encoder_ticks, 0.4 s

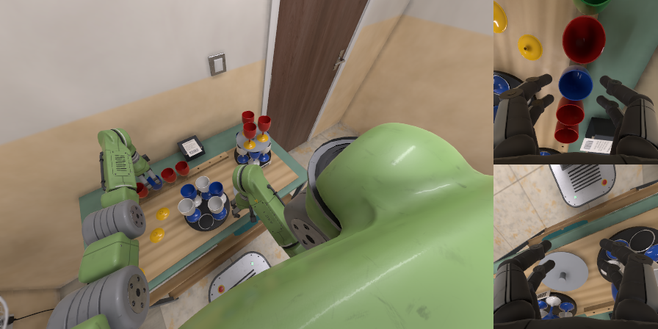R joints -4 -60 66 108 118 150 55, 283 -183 958, 0 0 -100, 38 93 0, 73, tips 18 -44 146, 18 45 146, -18 44 146, -18 -44 147. L joints -9 43 22 31 140 119 -23, 665 104 955, 0 1 -100, 99 14 0, 72, tips 18 44 146, 18 -44 147, -18 -44 146, -18 44 147. Torso joints 784. Base. Camera 92 -42 1620, 47 -33 -82, -57 -82 0
2000,1368,2793,3274,3395,3750,2672,73,18,-44,146,18,45,146,-18,44,146,-18,-44,147,1943,2540,2299,2402,3636,3397,1788,72,18,44,146,18,-44,147,-18,-44,146,-18,44,147,784,0,0,2048

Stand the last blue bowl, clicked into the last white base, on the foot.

2000,1358,2811,3271,3386,3761,2663,73,19,-44,146,18,44,146,-18,44,146,-18,-45,147,1943,2541,2265,2419,3655,3368,1804,62,18,39,146,18,-39,147,-18,-39,146,-18,39,147,779,0,0,2048
